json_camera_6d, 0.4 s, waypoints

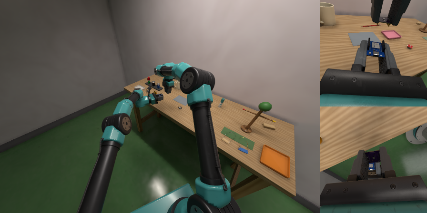R 65 -131 903, 0 76 65, 48 57 -67, 25. L 10 -85 930, 93 -25 27, 37 60 -71, 25. Camera 660, 0 -76 -65
{"right": {"position": [0.065, -0.131, 0.903], "rotation": [0.880, -0.306, 0.365, 0.476, 0.570, -0.670], "gripper": 0.025}, "left": {"position": [0.010, -0.085, 0.930], "rotation": [-0.015, -0.760, -0.650, 0.365, 0.601, -0.711], "gripper": 0.025}}

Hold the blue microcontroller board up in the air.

{"right": {"position": [0.123, -0.105, 0.920], "rotation": [0.581, -0.524, 0.623, 0.814, 0.376, -0.443], "gripper": 0.000}, "left": {"position": [0.010, -0.085, 0.930], "rotation": [-0.014, -0.760, -0.649, 0.365, 0.600, -0.711], "gripper": 0.000}}
